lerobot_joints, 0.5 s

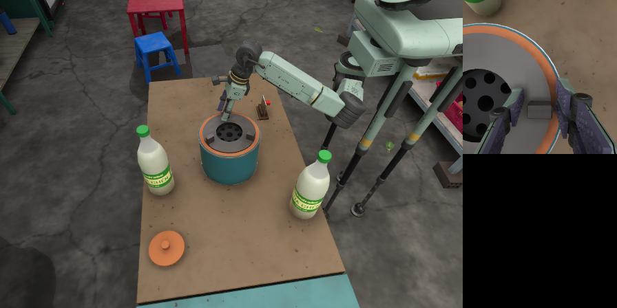R joints -65 108 68 88 81 96 -26, 779 156 206, 32 0 -95, -3 -100 -1, 39. Torso joints 617. Base. Camera 865 914 919, -9 -62 -78, -99 14 1
{"j1.pos": -64.9, "j2.pos": 108.3, "j3.pos": 67.6, "j4.pos": 87.7, "j5.pos": 80.6, "j6.pos": 95.5, "j7.pos": -26.1, "grip.pos": 32, "t1.pos": 617.2, "forward.pos": 0.0, "left.pos": 0.0, "turn_left.pos": 0.0}

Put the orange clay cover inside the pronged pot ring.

{"j1.pos": -66.0, "j2.pos": 111.8, "j3.pos": 64.2, "j4.pos": 86.3, "j5.pos": 77.6, "j6.pos": 98.9, "j7.pos": -25.5, "grip.pos": 35, "t1.pos": 617.2, "forward.pos": 0.1, "left.pos": 0.0, "turn_left.pos": 0.0}
